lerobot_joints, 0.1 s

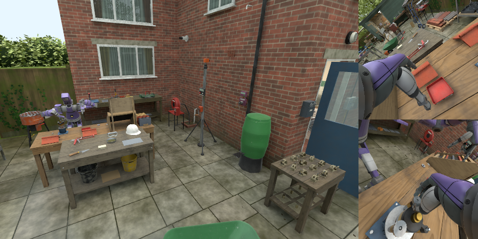R joints 123 41 -77 91 120 -81 -54, 496 -82 974, 0 0 -100, -27 96 0, 18, tips 16 30 124, 24 63 125, 6 63 125, -10 41 59. L joints 135 64 -66 114 81 -96 48, 499 253 1098, 0 0 -100, -100 0 0, 72, tips 15 12 123, 15 -106 124, 6 -44 74, -10 -40 66. Torso joints 335. Base. Camera 4046 598 2097, -86 39 -34, 41 91 1
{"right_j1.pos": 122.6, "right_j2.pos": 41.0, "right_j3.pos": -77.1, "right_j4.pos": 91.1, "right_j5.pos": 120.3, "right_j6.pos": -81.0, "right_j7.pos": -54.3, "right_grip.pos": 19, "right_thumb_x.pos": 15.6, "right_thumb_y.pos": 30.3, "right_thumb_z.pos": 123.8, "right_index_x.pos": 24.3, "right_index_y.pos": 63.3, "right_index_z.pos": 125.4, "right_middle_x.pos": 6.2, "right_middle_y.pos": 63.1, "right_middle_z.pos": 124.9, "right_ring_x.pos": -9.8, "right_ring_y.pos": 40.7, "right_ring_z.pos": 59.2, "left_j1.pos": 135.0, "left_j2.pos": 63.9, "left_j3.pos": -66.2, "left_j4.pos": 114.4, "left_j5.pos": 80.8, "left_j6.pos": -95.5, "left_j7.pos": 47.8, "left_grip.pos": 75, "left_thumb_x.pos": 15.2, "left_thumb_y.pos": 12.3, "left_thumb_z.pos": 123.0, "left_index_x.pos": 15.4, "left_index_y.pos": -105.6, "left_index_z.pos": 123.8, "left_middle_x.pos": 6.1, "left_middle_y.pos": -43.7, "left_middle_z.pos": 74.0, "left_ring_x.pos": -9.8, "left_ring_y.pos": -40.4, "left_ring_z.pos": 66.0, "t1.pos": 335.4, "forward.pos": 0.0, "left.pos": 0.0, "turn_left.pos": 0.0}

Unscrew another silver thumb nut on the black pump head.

{"right_j1.pos": 123.0, "right_j2.pos": 31.3, "right_j3.pos": -76.8, "right_j4.pos": 78.3, "right_j5.pos": 124.6, "right_j6.pos": -98.7, "right_j7.pos": -80.1, "right_grip.pos": 3, "right_thumb_x.pos": 16.4, "right_thumb_y.pos": 44.9, "right_thumb_z.pos": 119.5, "right_index_x.pos": 22.6, "right_index_y.pos": 55.7, "right_index_z.pos": 122.4, "right_middle_x.pos": 6.0, "right_middle_y.pos": 55.6, "right_middle_z.pos": 121.9, "right_ring_x.pos": -9.8, "right_ring_y.pos": 41.7, "right_ring_z.pos": 57.1, "left_j1.pos": 134.6, "left_j2.pos": 63.9, "left_j3.pos": -65.6, "left_j4.pos": 114.4, "left_j5.pos": 80.8, "left_j6.pos": -95.8, "left_j7.pos": 47.7, "left_grip.pos": 75, "left_thumb_x.pos": 15.1, "left_thumb_y.pos": 12.0, "left_thumb_z.pos": 123.1, "left_index_x.pos": 15.7, "left_index_y.pos": -105.7, "left_index_z.pos": 124.2, "left_middle_x.pos": 6.1, "left_middle_y.pos": -43.7, "left_middle_z.pos": 73.9, "left_ring_x.pos": -9.8, "left_ring_y.pos": -40.4, "left_ring_z.pos": 65.9, "t1.pos": 334.9, "forward.pos": 0.0, "left.pos": 0.0, "turn_left.pos": 0.0}
